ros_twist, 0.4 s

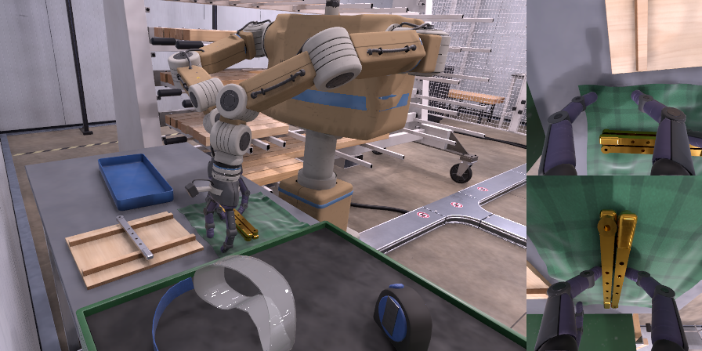R 372 10 17, 8 33 -94, -97 23 0, 31, tips 0 -25 145, 0 22 146. L 477 89 16, 14 -2 -99, -17 -99 0, 50, tips 0 34 146, 0 -33 147. Base. Camera 904 653 459, -66 -66 -37, -72 69 5

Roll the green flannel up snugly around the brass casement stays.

right_twist: {linear: {x: -0.016, y: 0.003, z: 0.001}, angular: {x: 0.00, y: 0.00, z: 0.08}}
right_gripper: {position: 0.022}
right_thumb: {thumb_x: 0.000, thumb_y: -0.016, thumb_z: 0.008}
right_index: {index_x: 0.000, index_y: 0.031, index_z: 0.012}
left_twist: {linear: {x: 0.000, y: 0.000, z: 0.000}, angular: {x: 0.00, y: 0.00, z: 0.00}}
left_gripper: {position: 0.051}
left_thumb: {thumb_x: 0.000, thumb_y: 0.001, thumb_z: -0.003}
left_index: {index_x: 0.000, index_y: 0.000, index_z: 0.000}
cmd_vel: {linear: {x: 0.000, y: 0.000}, angular: {z: 0.000}}
